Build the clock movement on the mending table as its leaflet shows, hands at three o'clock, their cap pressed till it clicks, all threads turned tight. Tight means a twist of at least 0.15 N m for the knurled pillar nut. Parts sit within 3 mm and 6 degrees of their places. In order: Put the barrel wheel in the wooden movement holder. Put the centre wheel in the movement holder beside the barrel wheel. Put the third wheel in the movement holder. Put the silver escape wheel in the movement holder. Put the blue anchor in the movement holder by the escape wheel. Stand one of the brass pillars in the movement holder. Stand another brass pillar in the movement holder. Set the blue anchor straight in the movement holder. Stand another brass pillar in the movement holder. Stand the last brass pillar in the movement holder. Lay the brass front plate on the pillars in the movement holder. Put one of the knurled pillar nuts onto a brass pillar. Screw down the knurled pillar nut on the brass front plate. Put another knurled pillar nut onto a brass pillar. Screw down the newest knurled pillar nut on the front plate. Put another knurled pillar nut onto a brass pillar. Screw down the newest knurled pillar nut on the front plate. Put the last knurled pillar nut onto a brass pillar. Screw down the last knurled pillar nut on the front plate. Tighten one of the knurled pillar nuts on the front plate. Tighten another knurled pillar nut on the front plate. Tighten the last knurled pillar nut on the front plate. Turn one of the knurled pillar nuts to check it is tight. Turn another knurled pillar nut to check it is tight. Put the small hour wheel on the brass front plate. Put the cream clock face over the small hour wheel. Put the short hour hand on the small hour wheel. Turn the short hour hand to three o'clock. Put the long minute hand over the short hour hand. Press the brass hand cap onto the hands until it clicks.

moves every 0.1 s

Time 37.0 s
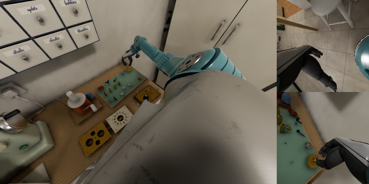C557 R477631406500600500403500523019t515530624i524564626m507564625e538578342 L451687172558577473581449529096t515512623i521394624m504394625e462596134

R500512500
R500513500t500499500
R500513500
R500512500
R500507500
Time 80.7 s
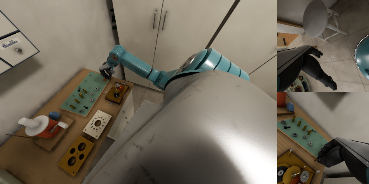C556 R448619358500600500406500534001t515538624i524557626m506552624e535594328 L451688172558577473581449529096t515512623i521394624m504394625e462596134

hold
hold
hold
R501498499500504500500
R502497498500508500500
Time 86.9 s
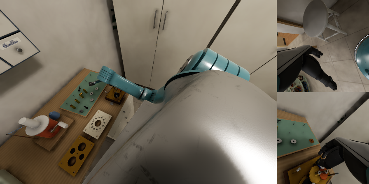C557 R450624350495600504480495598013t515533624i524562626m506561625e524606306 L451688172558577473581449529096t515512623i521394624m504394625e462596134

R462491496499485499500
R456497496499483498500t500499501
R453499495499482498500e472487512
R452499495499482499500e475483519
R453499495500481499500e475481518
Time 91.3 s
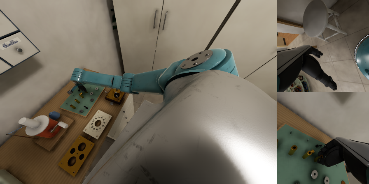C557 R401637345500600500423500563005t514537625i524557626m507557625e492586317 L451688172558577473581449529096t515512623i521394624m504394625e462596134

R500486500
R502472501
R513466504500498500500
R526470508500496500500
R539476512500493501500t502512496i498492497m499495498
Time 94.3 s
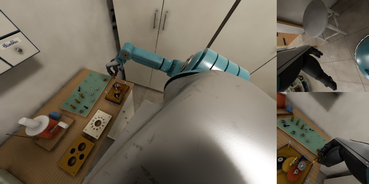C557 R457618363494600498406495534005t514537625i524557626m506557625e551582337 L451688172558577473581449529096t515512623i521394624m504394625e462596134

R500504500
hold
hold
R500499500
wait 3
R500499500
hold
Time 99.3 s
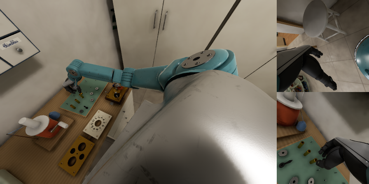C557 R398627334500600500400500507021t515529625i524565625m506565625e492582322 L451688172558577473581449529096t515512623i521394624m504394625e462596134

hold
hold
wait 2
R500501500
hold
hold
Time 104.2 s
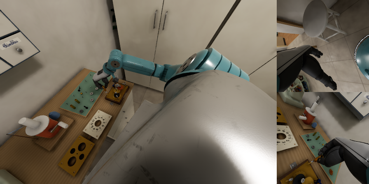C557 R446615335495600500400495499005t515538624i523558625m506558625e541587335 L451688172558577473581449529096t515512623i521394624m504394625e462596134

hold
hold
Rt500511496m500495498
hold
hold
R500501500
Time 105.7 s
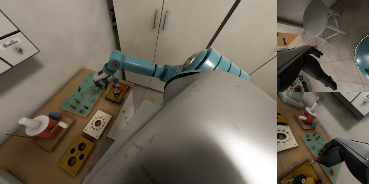C557 R446616335495600499400495499005t514538624i523558625m506558625e542588335 L451688172558577473581449529096t515512623i521394624m504394625e462596134

R500503500499500500500
R500504500
R500505500
hold
hold
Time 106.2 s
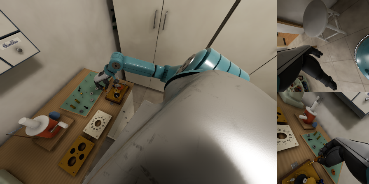C557 R446618335495600498400495499005t514538624i523558625m506558625e542588334 L451688172558577473581449529096t515512623i521394624m504394625e462596134

hold
R500510499
R500521499
R500527500t499511497i499493498
R500527501
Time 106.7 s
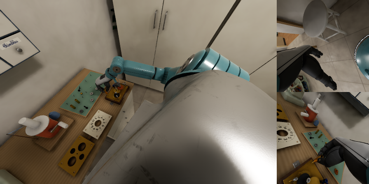C557 R446626335495600498400495499005t514538624i524558625m506558625e543590332 L451688172558577473581449529096t515512623i521394624m504394625e462596134

R500524500
R500519500
R500510500
R500504500
hold
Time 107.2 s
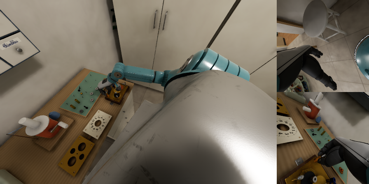C557 R446634335495600498400495499005t513537624i524557625m506558625e544592330 L451688172558577473581449529096t515512623i521394624m504394625e462596134

Rt502511496i499495498m500494497
Rt501509497i499496498m500496498
Rt500503499i500499499m500498499
Rt500499500i500501500m500501500
Rt500498500i500501500m500501500
Rt500498500i500502500m500502500
Rt500498500i500502500m500502500
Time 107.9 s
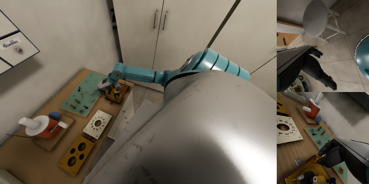C557 R446634335495600498400495499010t513535624i524559625m506560625e544592330 L451688172558577473581449529096t515512623i521394624m504394625e462596134

Rt500494500i500506500m500506500
Rt501494500i500506500m500506500
Rt502495500i500504500m500503500
hold
R500498500
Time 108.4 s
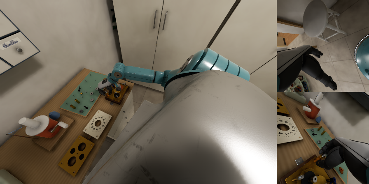C557 R446634335495600498400495499021t515529624i524565625m506565625e544592330 L451688172558577473581449529096t515512623i521394624m504394625e462596134

R500487500
R500476501500498500500
R501473503500493500500
R502476505500488500500
R504483507501484499500
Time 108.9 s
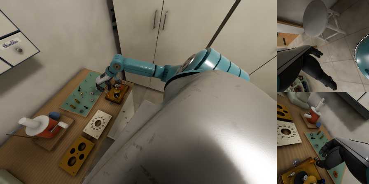C557 R447623336495600498401495487021t515529624i524565625m506565625e543588335 L451688172558577473581449529096t515512623i521394624m504394625e462596134

R504489507501483499500
R503493507500482500500
R503496508500482500500
R504497508500482500500
R504498508501482500500
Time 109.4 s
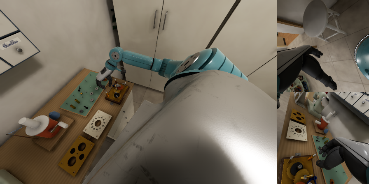C557 R449620340496600497411495455021t515529624i524565625m506565625e540582339 L451688172558577473581449529096t515512623i521394624m504394625e462596134

R503500507501482500500
R503501507501482499500
R503501507501482499500
R503501508501482500500
R504502508501482500500
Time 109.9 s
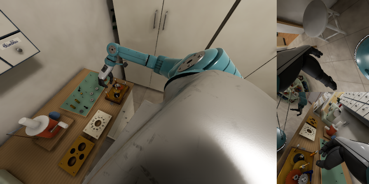C557 R451620344497600498430497428021t515529624i524565625m506565625e533580342 L451688172558577473581449529096t515512623i521394624m504394625e462596134

R504501507501483499500
R504501507501483499500
R503502507501482499500
R503502508500482499500
R504502508501482499500
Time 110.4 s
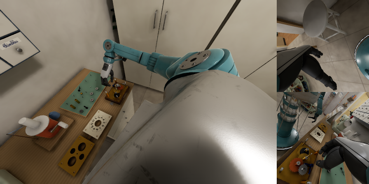C557 R452621348499600498454498411021t515529624i524565625m506565625e524577343 L451688172558577473581449529096t515512623i521394624m504394625e462596134

R504502507501482500500
R504503507501483500500
R503504507501484499500
R502506506501486499500
R501509504501490500500
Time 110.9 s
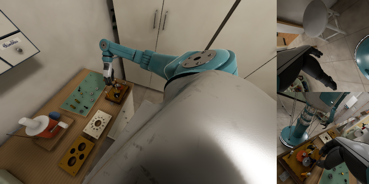C557 R454623351500600499484499401021t515529624i524565625m506565625e515573343 L451688172558577473581449529096t515512623i521394624m504394625e462596134

R501511502501495500500
R501508501500498500500
hold
hold
hold
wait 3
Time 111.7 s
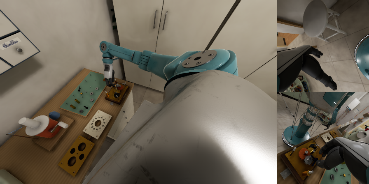C557 R454626352500600500487500401021t515529624i524565625m506565625e514573342 L451688172558577473581449529096t515512623i521394624m504394625e462596134

R499506500t501503500
R499512500501501500500t501507499i499498500m500498500
R499515500t500502500i499500500m500499500
R499515500500501500500t500499500i500499500
R499509500
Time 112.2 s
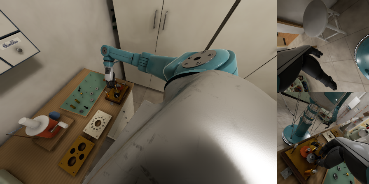C557 R454632352500600500486500401017t515531624i523564625m506564625e512575341 L451688172558577473581449529096t515512623i521394624m504394625e462596134

hold
R500500500
hold
Rt500502500i500498500m500498500
Rt500505500i500496500m500495500
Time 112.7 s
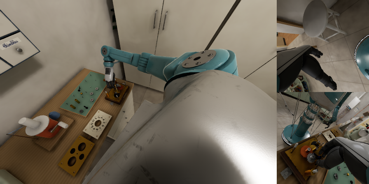C557 R454632352500600500486500401016t515531624i524563625m506563625e512575341 L451688172558577473581449529096t515512623i521394624m504394625e462596134

hold
Rt500504500i500496500m500495500
Rt500504500i500496500m500495500
Rt500504500i500496500m500495500
Rt500502500i500495500m500495500
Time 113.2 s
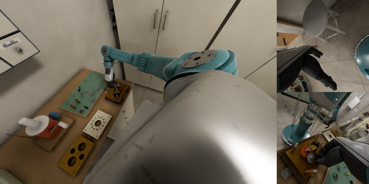C557 R454632352500600500486500401005t515536625i524558626m506555625e512575341 L451688172558577473581449529096t515512623i521394624m504394625e462596134

Rt500499500i499500500m500495500
Rt500504498i499498499m500499499
Rt501510497i499497498m500498498
Rt501514496i499494498m500498498
Rt501510497i499495498
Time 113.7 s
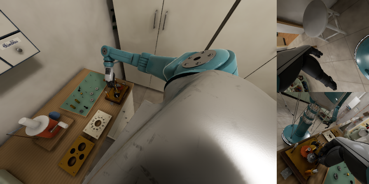C557 R454632352500600500486500401002t515538624i524557625m506553625e512575341 L451688172558577473581449529096t515512623i521394624m504394625e462596134

hold
Ri499494498
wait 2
R500500500499505501500
R501499501499509502500
R502499501499512502500
R502500501498512502500
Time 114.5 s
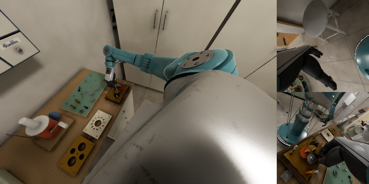C557 R454632352498600499475499403002t515538624i524557625m506553625e516576341 L451688172558577473581449529096t515512623i521394624m504394625e462596134

R501501500498508502500
R501502500
R500502500
R500502500
hold
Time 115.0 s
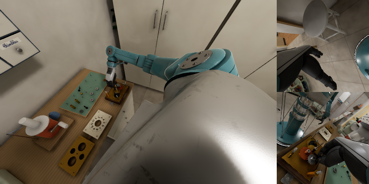C557 R454633352496600497468496405002t515538624i524557625m506553625e519578341 L451688172558577473581449529096t515512623i521394624m504394625e462596134

hold
hold
Rt501504499i499497499m500499500
Rt500501500i500500501m500499500
Rt500499500i500501500m500501500
Rt500498500i500501500m500502500
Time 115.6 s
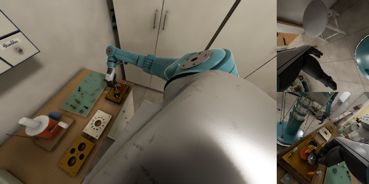C557 R454633352496600498469496405004t515537624i525559626m506554625e519578341 L451688172558577473581449529096t515512623i521394624m504394625e462596134

Rt500498500i500502499m500503500
Rt500497500i500503500m500503500
Rt500496500i500504500m500504500
Ri500502500m500504500
Rt500499500m500502500
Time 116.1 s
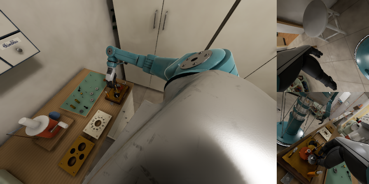C557 R454633352496600498469496405013t515533624i525562626m506559625e519578341 L451688172558577473581449529096t515512623i521394624m504394625e462596134

Ri500499500m500501500
R500496500
R500490500
R500489500m500502500
Rt500499500
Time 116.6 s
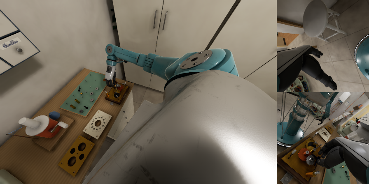C557 R454630352496600498469497405012t515533624i525561626m506560625e520577342 L451688172558577473581449529096t515512623i521394624m504394625e462596134

Ri499500500
hold
hold
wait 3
R496490498500502500500t501495500i500505500m500505500
R490481496500505500500
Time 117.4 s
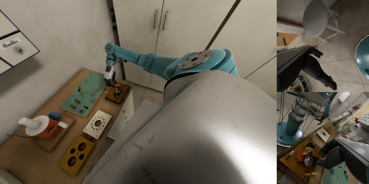C557 R454628352496600498468496405015t515532624i524562626m506562625e520577342 L451688172558577473581449529096t515512623i521394624m504394625e462596134

R481482492500510499500
R472491487500514499500t500498500
R466497483500517499500
R464499483500518499500
R463499483500518500500
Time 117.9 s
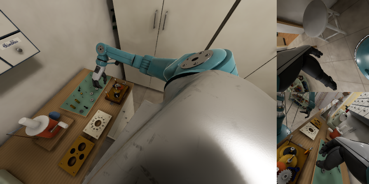C557 R437623344498600499442498419024t515527624i524567626m506566625e515578340 L451688172558577473581449529096t515512623i521394624m504394625e462596134

R463500483500518500500
R464500483500519500500
R464499483500519500500
R464499483500518500500
R464499483501518499500
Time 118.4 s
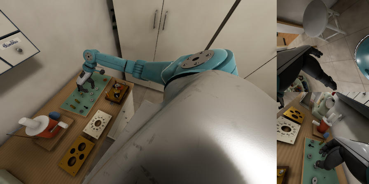C557 R420623336498600499420498440024t515527624i524567626m506566625e506580334 L451688172558577473581449529096t515512623i521394624m504394625e462596134

R464500483500519499500
R464500483500519500500
R464499483500518500500
R465500484500517500500
R469506485501515499500
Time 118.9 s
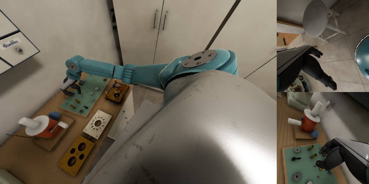C557 R399623326500600500404500472024t515527624i524567626m506566625e493580326 L451688172558577473581449529096t515512623i521394624m504394625e462596134

R475512488501513500500
R485516493500508500500
R494517498
R499511500500501500500
hold
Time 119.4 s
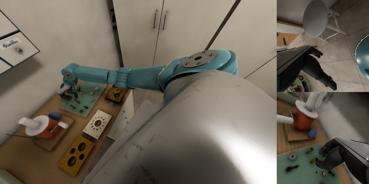C557 R394630323501600500402501482024t515527624i524567626m506566625e487580319 L451688172558577473581449529096t515512623i521394624m504394625e462596134

hold
hold
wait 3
R500509501
R500517501500500501500
R501519501
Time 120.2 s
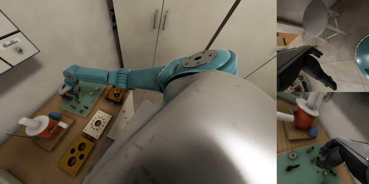C557 R394632324500600500402500482024t515527624i524567626m506566625e487581318 L451688172558577473581449529096t515512623i521394624m504394625e462596134

R501516501
R500510500
hold
hold
hold
Rt500505500i500494500m500496500
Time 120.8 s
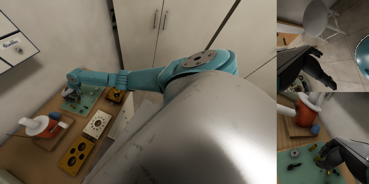C557 R394638324500600500402500482024t515527624i524567626m506566625e487581317 L451688172558577473581449529096t515512623i521394624m504394625e462596134

hold
Ri500494499m500496500
Rt500504500i500494499m500496500
Rt500503500i500495500m500496500
Rt500503500m500496500
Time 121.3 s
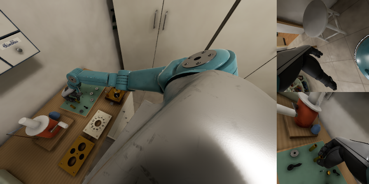C557 R394638324500600500402500482010t515533624i524558626m506559625e487581317 L451688172558577473581449529096t515512623i521394624m504394625e462596134

Rt500499500i500501500m500495500
Rm500495500
Rm500495500
Rt500503500i500498500m500500499
Rt500507498i499496499m500499498
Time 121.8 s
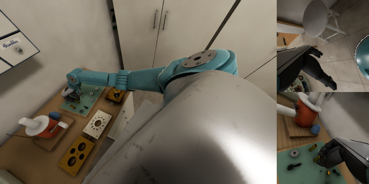C557 R394638324500600500402500482008t515533624i524558625m506555625e487581317 L451688172558577473581449529096t515512623i521394624m504394625e462596134

Rm500500499
Rt501507498i499496499m500498499
Rt501507498i499495499m500497499
hold
Rt501508498i499494498
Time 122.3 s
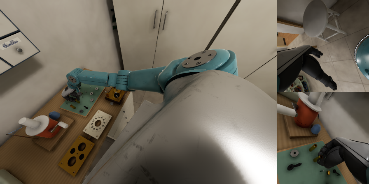C557 R394638324500600500402500482006t515535624i524558626m507555624e487581317 L451688172558577473581449529096t515512623i521394624m504394625e462596134

hold
R500492500t501509498m499497499
R500479500e503496510
R507470501t501509497
R520469501500501500500t501510497i499493498m500496498
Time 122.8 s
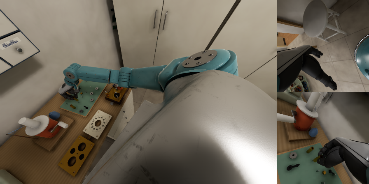C557 R396628324499600500402499482005t515535624i524557626m506555625e489581321 L451687172558577473581449529096t515512623i521394624m504394625e462596134

R534474501500503500500t502511496m500495498
R546480502500503500500t502512496i499492497
R553486503500503501500i498492497
R555487503499504501500
R555487503499504500500
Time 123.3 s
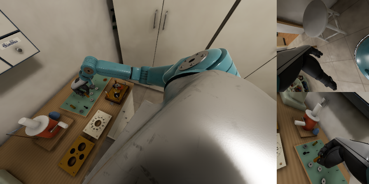C557 R418620325498600501401498488005t515536624i524557625m506554624e513587331 L451687172558577473581449529096t515512623i521394624m504394625e462596134

R554487503499504500500
R554488503500504500500
R554487502500504501500
R554487502499503501500
R554488503499503500500
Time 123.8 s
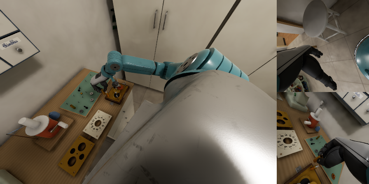C557 R447612326496600501400496494005t515536624i524557626m506554624e542585337 L451687172558577473581449529096t515512623i521394624m504394625e462596134

R549492503499503500500
R541499502500503500500
R528507502500502500500
R514514501
R505514501
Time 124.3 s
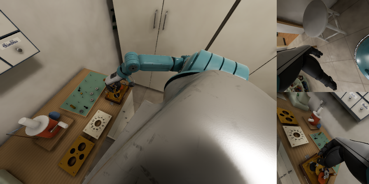C557 R465614327495600500400495499005t515536624i524557626m506554624e562575338 L451687172558577473581449529096t515512623i521394624m504394625e462596134

R501508500
hold
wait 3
Ri498491497m500497499
hold
hold
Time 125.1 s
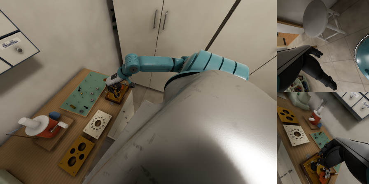C557 R465615327495600500400495498005t515536624i524557626m506554625e563576338 L451687172558577473581449529096t515512623i521394624m504394625e462596134

R500501501498500500500
R500502502497501501500
R500503501
R500503500499500500500
R500504500
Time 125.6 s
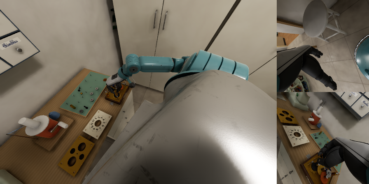C557 R465617328495600497400495499005t515536624i524557626m506554625e563576338 L451687172558577473581449529096t515512623i521394624m504394625e462596134

R500505500
hold
hold
hold
R500511500
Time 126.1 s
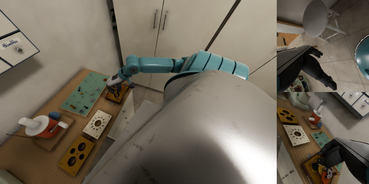C557 R465618328495600497400495499005t515536624i524557626m506554625e563576337 L451687172558577473581449529096t515512623i521394624m504394625e462596134

R500521500
R500527500
R500527500
R500524500
R500519500500500501500
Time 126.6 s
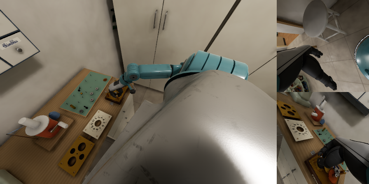C557 R465630328495600497400495499005t515536624i524557626m506554625e564581334 L451687172558577473581449529096t515512623i521394624m504394625e462596134

R500511500
hold
hold
hold
Rt501506498i499495498m500498499
Rt501500500i500500501m500499500
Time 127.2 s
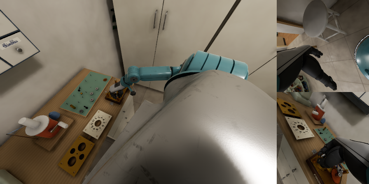C557 R465633328494600497400494499005t515535624i524557626m506554625e564582333 L451687172558577473581449529096t515512623i521394624m504394625e462596134

Rt500499500i500501500m500501500
Rt500499500i500502500m500502500
Rt500498500i500502499m500503500
Rt500498500i500503500m500504500
Rt500494500i500507499m500509500
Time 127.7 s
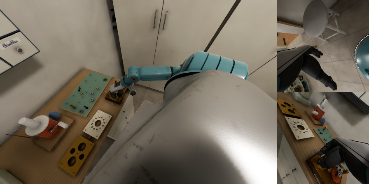C557 R465633328494600497400494499011t515532624i524560626m506557625e564582333 L451687172558577473581449529096t515512623i521394624m504394625e462596134

Rt500496500i500505500m500507500
Rt500498500
hold
R500493500m500501500
R500481500
